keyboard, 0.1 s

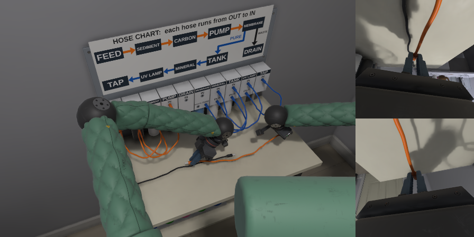R 445 959 839, 39 86 32, -51 -9 85, 11. L 39 984 712, -57 80 -17, 15 -10 -98, 11. Camera 1827, -2 71 70, 100 3 0

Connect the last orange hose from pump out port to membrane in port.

R> a10 r16 w1 i1 q4 j1 x11 L> a3 r6 w10 k2 e4 x11
